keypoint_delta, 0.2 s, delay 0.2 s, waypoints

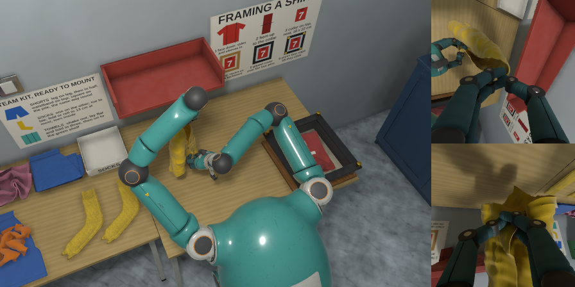R -76 1297 873, -47 68 57, -77 1 -64, 0, tips 0 -3 142, 12 2 143, -12 7 145. L -101 1048 898, -23 84 49, -49 -54 69, 0, tips 0 -1 141, 12 -3 144, -12 -3 144. Base. Camera 1491, 1 81 59, 100 -1 0

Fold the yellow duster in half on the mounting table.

R520499508t500515491i500488494m500483492 L499502498t500486491i500512493m500514493 B500500500
